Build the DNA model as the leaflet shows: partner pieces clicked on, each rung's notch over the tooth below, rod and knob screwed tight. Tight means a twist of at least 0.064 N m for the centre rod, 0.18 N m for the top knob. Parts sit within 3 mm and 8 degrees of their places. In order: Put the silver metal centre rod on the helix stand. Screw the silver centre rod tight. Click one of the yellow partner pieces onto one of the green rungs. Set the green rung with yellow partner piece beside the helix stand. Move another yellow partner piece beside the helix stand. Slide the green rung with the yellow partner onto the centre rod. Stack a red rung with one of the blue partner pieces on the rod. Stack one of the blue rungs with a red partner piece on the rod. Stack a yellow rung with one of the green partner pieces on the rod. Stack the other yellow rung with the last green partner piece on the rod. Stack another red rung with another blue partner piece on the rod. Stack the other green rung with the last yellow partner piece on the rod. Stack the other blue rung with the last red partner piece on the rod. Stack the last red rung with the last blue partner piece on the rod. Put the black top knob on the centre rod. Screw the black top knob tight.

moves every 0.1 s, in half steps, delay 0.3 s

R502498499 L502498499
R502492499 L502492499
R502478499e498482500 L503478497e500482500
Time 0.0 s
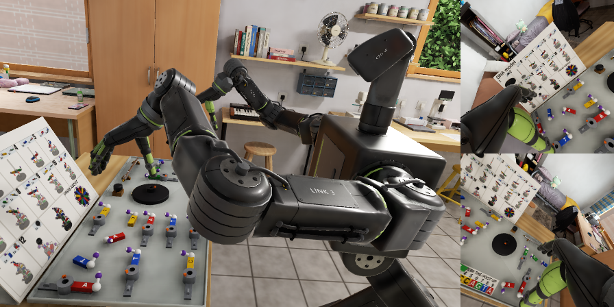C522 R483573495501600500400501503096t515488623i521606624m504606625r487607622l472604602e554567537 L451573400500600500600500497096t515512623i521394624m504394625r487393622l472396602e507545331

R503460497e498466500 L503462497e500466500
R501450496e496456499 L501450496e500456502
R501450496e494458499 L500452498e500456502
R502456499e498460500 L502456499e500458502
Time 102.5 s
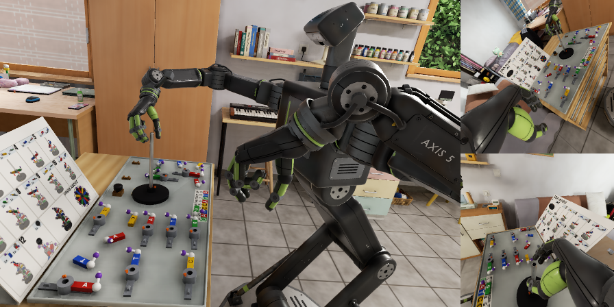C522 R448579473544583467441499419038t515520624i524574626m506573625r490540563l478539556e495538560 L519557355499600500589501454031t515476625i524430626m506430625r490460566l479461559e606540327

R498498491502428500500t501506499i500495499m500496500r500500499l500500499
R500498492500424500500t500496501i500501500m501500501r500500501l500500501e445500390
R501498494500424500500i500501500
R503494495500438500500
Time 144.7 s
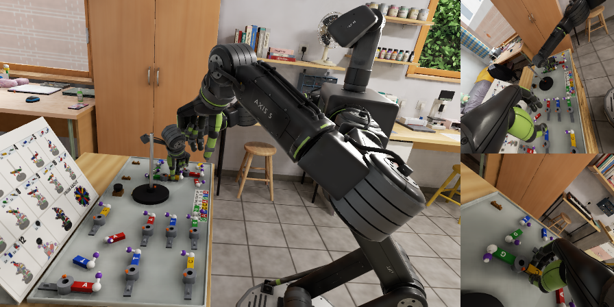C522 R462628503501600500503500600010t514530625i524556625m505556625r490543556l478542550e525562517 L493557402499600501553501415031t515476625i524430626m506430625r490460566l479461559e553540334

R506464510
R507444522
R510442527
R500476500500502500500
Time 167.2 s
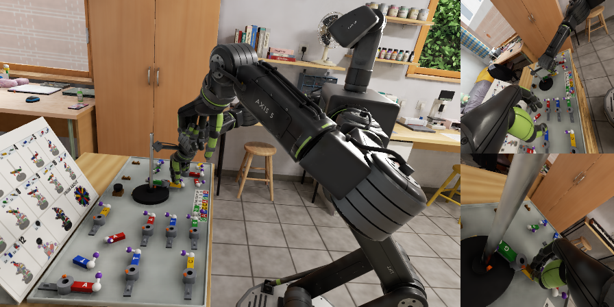C522 R467625489500600500462500593001t514538624i523551624m506555625r490540566l479539560e525563523 L493557402499600501553501415031t515476625i524430626m506430625r490460566l479461559e553540334

R495474497t501481499i503528500e495478497
R494458492499498498500t499493500i499505499
R499470494t499500500i498495499
R507494504i498491500
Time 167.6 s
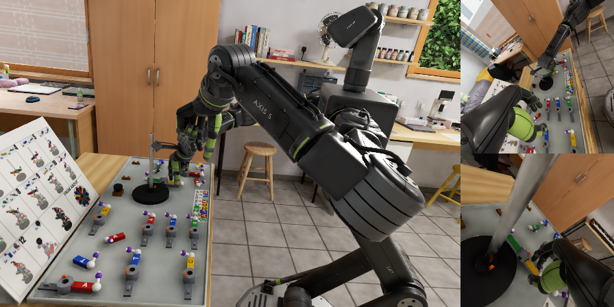C522 R467625488501600500462501592023t516529624i525570627m506565625r490540566l479539560e525563523 L493557401499600501553501415031t515476625i524430626m506430625r490460566l479461559e553540334

R506510510t499502500i499494500
R504512509
R502506507
R503502503
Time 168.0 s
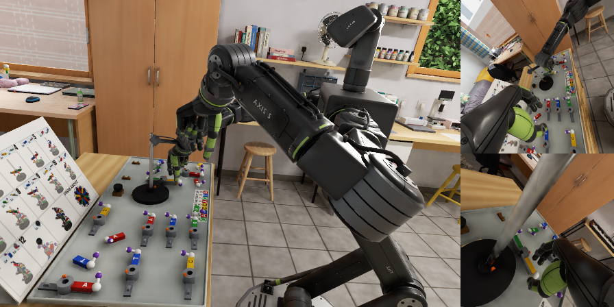C522 R466620488502600499461502592033t515523624i524572626m506570625r490540566l479539560e524560523 L493557402499600501553501415031t515476625i524430626m506430625r490460566l479461559e553540334

hold
hold
hold
R514484518500486500500 L492516500500476500500
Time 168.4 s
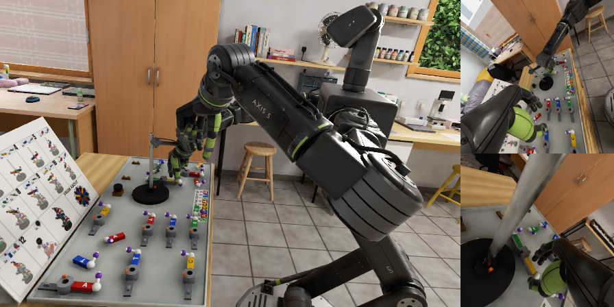C522 R466622488502600499461502592032t515523624i524570626m506570625r490540566l479539560e525561524 L493557402499600501553501415031t515476625i524430626m506430625r490460566l479461559e553540334

R532466537500470500500 L482534500500452500500
R552450556498462500500 L479540501500438500500
R565438570498456500500e534460628 L479542501500430502500
R571430579500452500500e550450632 L480542499498422501500
R574426582500448500500e568448632 L478542497498414500500
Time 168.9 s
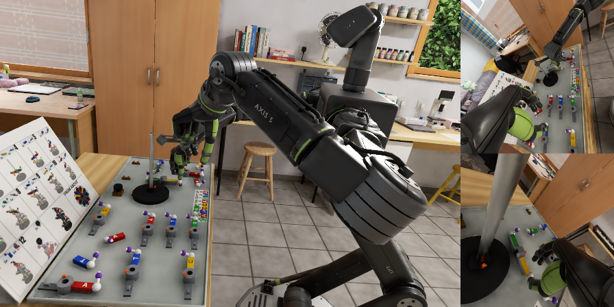C522 R469619492502600499451501587032t515523624i524570626m506570625r490540566l479539560e526559533 L490561401500600501567501426031t515476625i524430626m506430625r490460566l479461559e555541334

R576426583499444498500e589448631 L478542499500408500500
R576424583499440498500 L478542499500404502500e429502530
R576424585500440500500 L476540498498402501500
R574424584500438500500 L475540500498400501500
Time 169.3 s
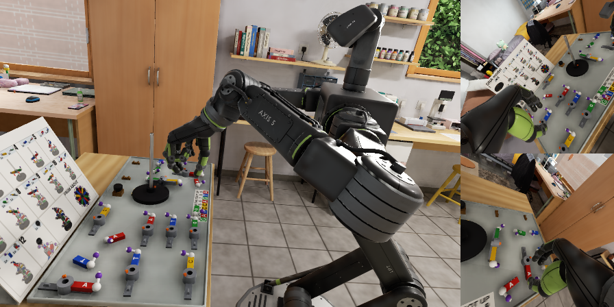C522 R484604509501600499423501564032t515523624i524570626m506570625r490540566l479539560e537549562 L485571401500600500597500476031t515476625i524430626m506430625r490460566l479461559e552541335

R574428582499438498500 L477544501498400500500
R576424583498440500500 L478544499498402500500
R576424585498442500500 L478544497498406500500
R574424584498444500500 L478544497499410498500
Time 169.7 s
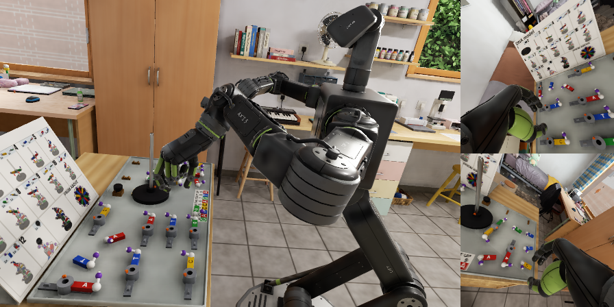C522 R500588527501600500403501523032t515523624i524570626m506570625r490540566l479539560e565540587 L479580400499600501588500547031t515476625i524430626m506430625r490460566l479461559e534542343

R572422582498448500500 L474542496498416500500
R571424579500452500500 L475542494498422500500e457456557
R560438566500458500500 L475544494500430500500e464460553
R545452550498464500500 L475540494500442502500e472472547
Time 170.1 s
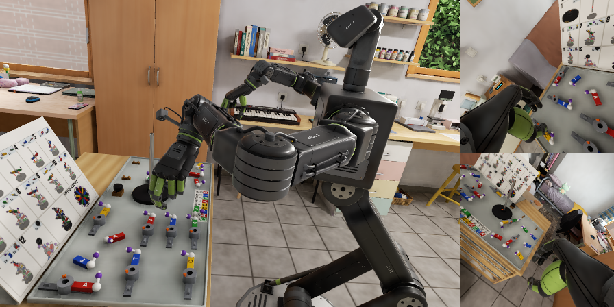C522 R516572545502600500402501480032t515523624i524570626m506570625r490540566l479539560e599539596 L474591400500600501535499594031t515476625i524430626m506430625r490460566l479461559e519542357

R526470529498476500500 L487526495500466500500e482488531
L497506497500488500500e493496513
hold
hold
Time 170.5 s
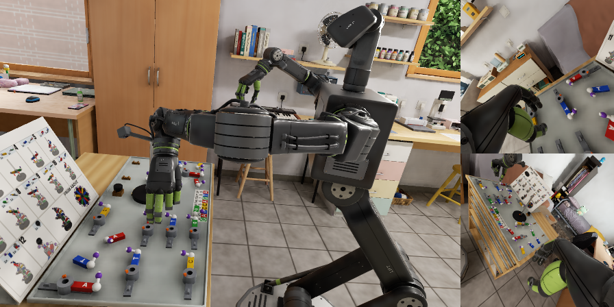C522 R529559560501600500414500450032t515523624i524570626m506570625r490540566l479539560e614540595 L468601399500600500483500598031t515476625i524430626m506430625r490460566l479461559e510535368

hold
hold
L500500498
R501500496 L501500496
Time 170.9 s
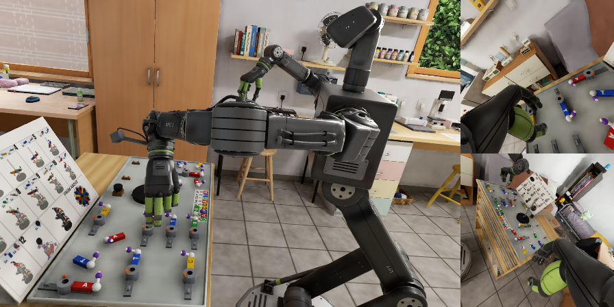C522 R530558561501600499416500446032t515523624i524570626m506570625r490540566l479539560e614541595 L468602399500600500477500597031t515476625i524430626m506430625r490460566l479461559e509534370

hold
hold
hold
B501498499
B502490494
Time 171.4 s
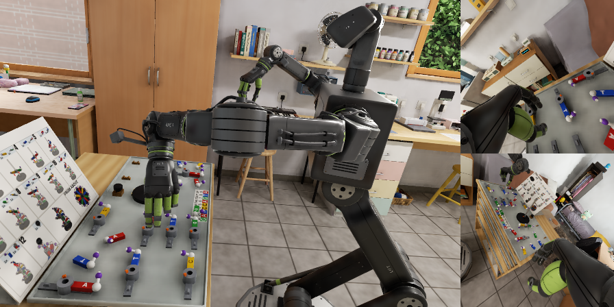C522 R530558561501600499416500446032t515523624i524570626m506570625r490540566l479539560e614541595 L467602399500600500477500597031t515476625i524430626m506430625r490460566l479461559e510534370

B505479487
B507468480
B509458474
B511451470
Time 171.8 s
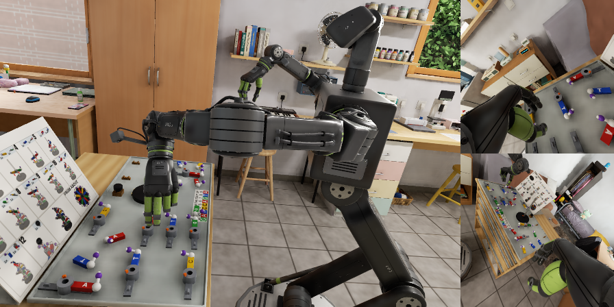C522 R531557563501600500415501447032t515523624i524570626m506570625r490540566l479539560e615541597 L467602402500600501479499598031t515476625i524430626m506430625r490460566l479461559e509534372

B512446467
B512444465
B512444465
B512446467
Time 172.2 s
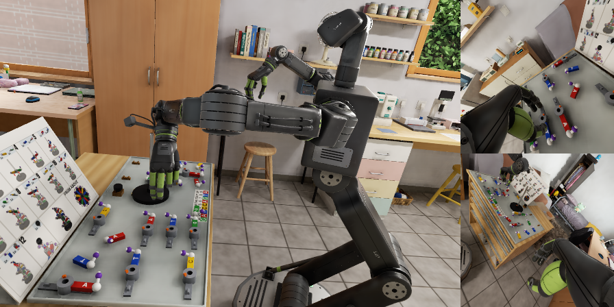C522 R540558590501600499411500455032t515523624i524570626m506570625r490540566l479539560e626541613 L463602434500600500487500599031t515476625i524430626m506430625r490460566l479461559e503534397

B511451470
B509459475
L499500494 B507468481
B505479487
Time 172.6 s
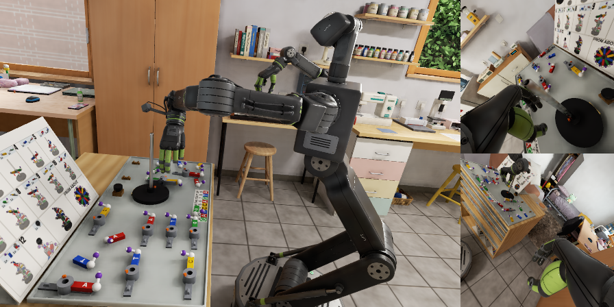C522 R555558621501600499407500464032t515523624i524570626m506570625r490540566l479539560e642541635 L462602474500600500497500600031t515476625i524430626m506430625r490460566l479461559e497534433

R498494491 B502491494
hold
hold
hold
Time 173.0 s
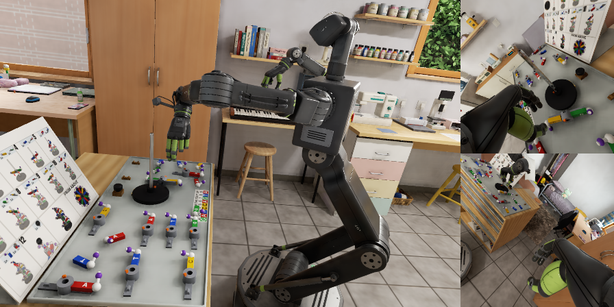C522 R564558636500600499405500469032t515523624i524570626m506570625r490540566l479539560e653540647 L463602494500600500503500600031t515476625i524430626m506430625r490460566l479461559e496534454

hold
hold
hold
hold
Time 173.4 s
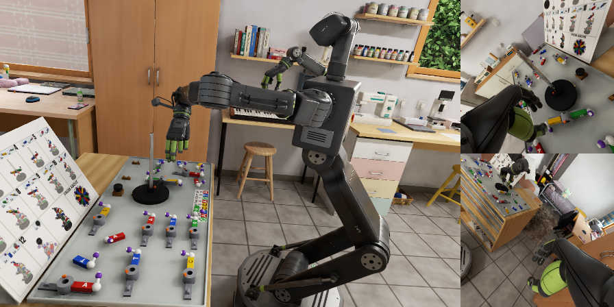C522 R563558634501600499405500469032t515523624i524570626m506570625r490540566l479539560e653540647 L462602492500600501502499600031t515476625i524430626m506430625r490460566l479461559e496534454

hold
L498518500
L497540505
L498554508
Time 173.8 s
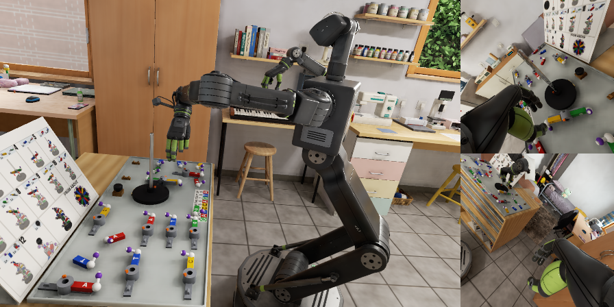C522 R564558635501600499405500469032t515523624i524570626m506570625r490540566l479539560e654541647 L463602493500600500503500600031t515476625i524430626m506430625r490460566l479461559e496534455

L501558504
L505546497
L508528492
L508514492
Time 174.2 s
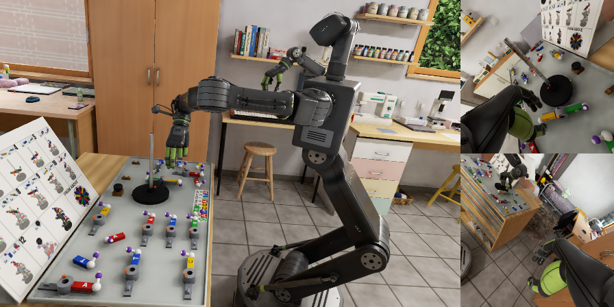C522 R564558635501600499405500469032t515523624i524570626m506570625r490540566l479539560e654541647 L462611495501600500502500600031t515476625i524430626m506430625r490460566l479461559e495538457

L506508493
hold
L500500498
hold
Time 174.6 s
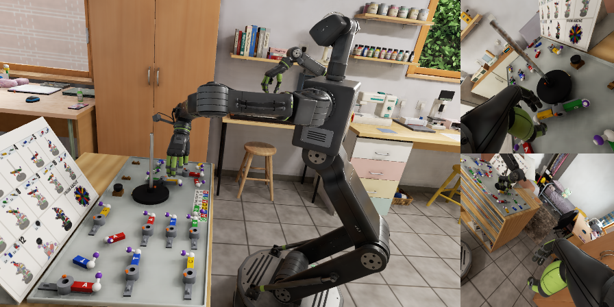C522 R564558635501600499405500469032t515523624i524570626m506570625r490540566l479539560e654541647 L463617494500600500502500600031t515476625i524430626m506430625r490460566l479461559e495542457

hold
L503484488501510502500
L503474480501518502500
L505490481502518500500
L508510485502516500500e507492481
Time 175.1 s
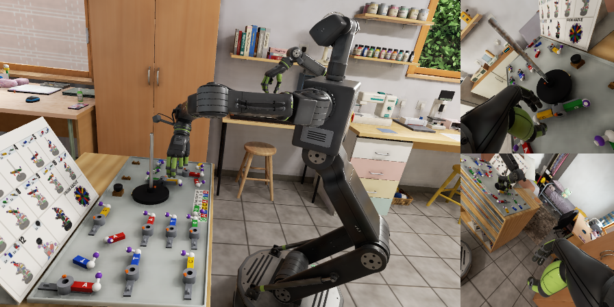C522 R564558635501600499405500469032t515523624i524570626m506570625r490540566l479539560e654541647 L463618493500600500502500600031t515476625i524430626m506430625r490460566l479461559e495542457

L507514489500510500500e501500494
L504508493e500504498
hold
hold
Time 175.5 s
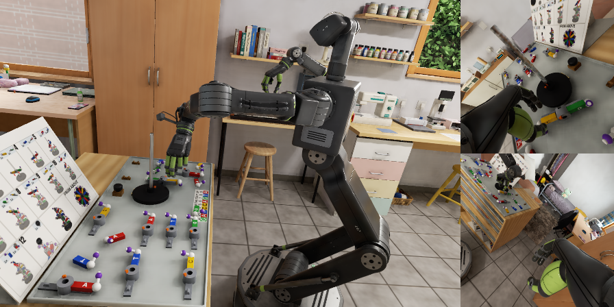C522 R564558635501600499405500469032t515523624i524570626m506570625r490540566l479539560e654541647 L464616490499600502516498599031t515476625i524430626m506430625r490460566l479461559e497540451

L502496499
hold
L500502498500502500500t500497500i500502500
L500510498500514500500t500498500m500502500
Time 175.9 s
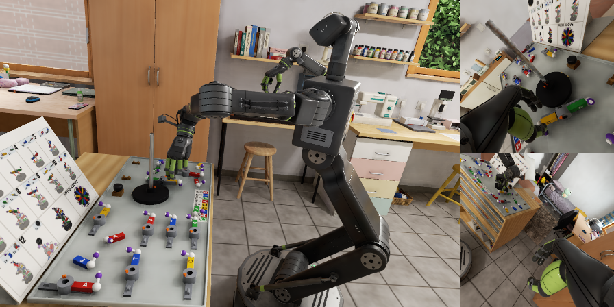C522 R564558635501600499405500469032t515523624i524570626m506570625r490540566l479539560e654540647 L464618489499600501517499599031t515476625i524430626m506430625r490460566l479461559e497540451

L499518496500526500500
L501526496500518500500
L500530498500506500500
L500532498
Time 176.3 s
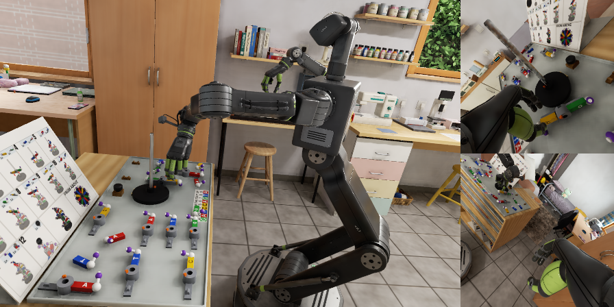C522 R564558635501600499405500469032t515523624i524570626m506570625r490540566l479539560e654540647 L464619489499600501521499598028t515474625i524432626m506431625r490460566l479461559e497540450

L500532498
L502526499500500500500
L502514499
L500506498
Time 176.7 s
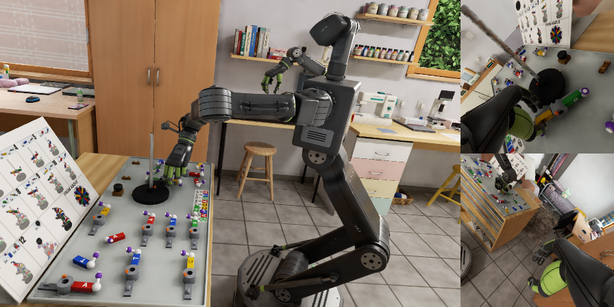C522 R564558635501600499405500469032t515523624i524570626m506570625r490540566l479539560e654540647 L464625489500600501529499596027t515474625i524432626m506432625r490460566l479461559e497543451

hold
hold
Lt501500499
Lt501494500i500505500m500505500
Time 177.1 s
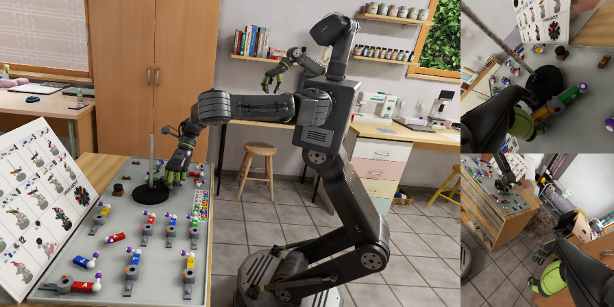C522 R564558635501600499405500469032t515523624i524570626m506570625r490540566l479539560e654540647 L464629489500600501529499596027t515474625i523433626m506432625r490460566l479461559e496545452

L500500498
L502500499i500506500m500505500
R500498498 Lt500494500i500506500m500505500
Lt500493499i500506500m500505500
Lt500493499i500506500m500505500
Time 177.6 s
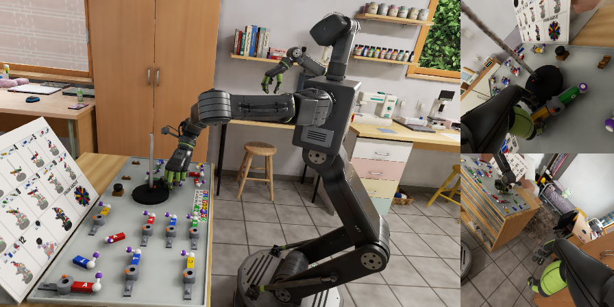C522 R564558635501600499405500469032t515523624i524570626m506570625r490540566l479539560e654540647 L464629489500600501529499596019t515471625i523437626m506437625r490460566l479461559e497545452

Lm500505500
Lt500498499i500501499m500505500
Lm500505500
Lt500497499i500504499m500501499
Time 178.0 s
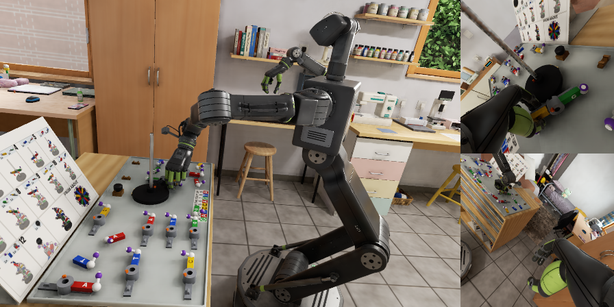C522 R564558635501600499405500469032t515523624i524570626m506570625r490540566l479539560e654540647 L464629489500600501529499596009t515467625i524443626m506442625r490460566l479461559e497545452

Lt501489497i499508498m500502498r500500499l500500499
Lt502481494i498511496m499506496r500500497l500500497
Lt503477492i497513495m499509496
Lt503483493m499508496r500500497l501500497
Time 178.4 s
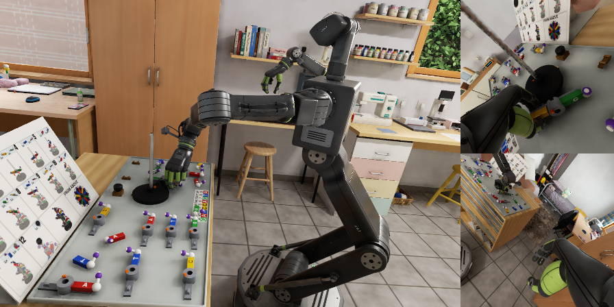C522 R564558635501600499405500469032t515523624i524570626m506570625r490540566l479539560e654540647 L464629489500600501529499596007t515467624i524444626m506446625r490460566l479461559e497545452

Lt503486495i497511496r500500497l501499498
Lt503488495m500505497r500500497l501499498
Li497512495r500500497l500500498
Lt503487495r500499497l500500498
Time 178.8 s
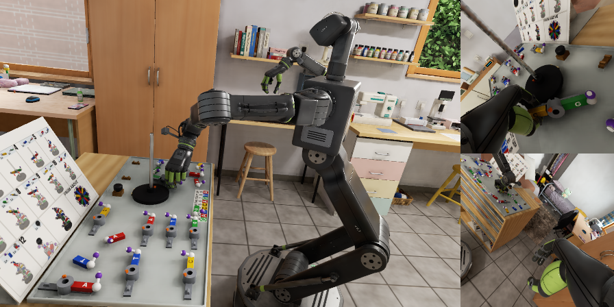C522 R564558635501600499405500469032t515523624i524570626m506570625r490540566l479539560e654540647 L464629489500600501529499596000t514458622i524447625m506450623r490460562l479461556e497545452

Ll500500498
Li498511496r500499498l500499498
L501492494t502491497i498508497m499503498
L506474485t501497499i499502499m500501499r500500501l500500501
L509448473t500501500i499499500m500499500
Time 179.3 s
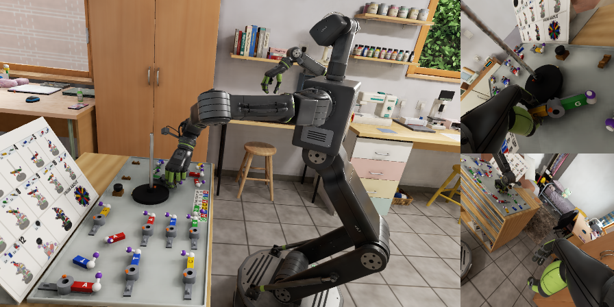C522 R564558635501600499405500469032t515523624i524570626m506570625r490540566l479539560e654540647 L464629489500600501529499596000t514458622i523447625m506450623r490459558l479460553e496545452

L513416456t500503500i500497500m501496501
L518398445t500506500i500494500m500493501
L518400445t500514501i501485500m500484501r500500502l500500502e539464433
L516414450t500516501m500485501l500500503e536472447
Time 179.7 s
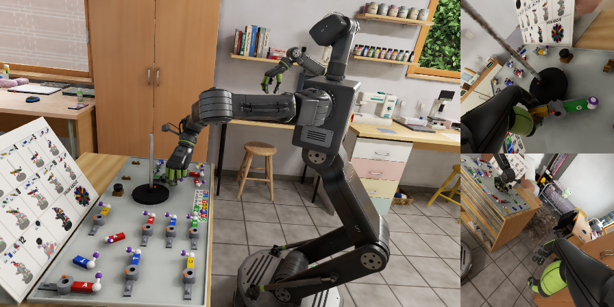C522 R563558635501600499405500469032t515523624i524570626m506570625r490540566l479539560e654540647 L465624486500600501529499596000t515459622i523446625m506449623r490459558l478459553e498543447

L511440464t501512501m500489501r499499504l500500503
L508466477t500505501r499500504l500500503
L503488488t500500501m500498501r500499503
L501502494r500500502
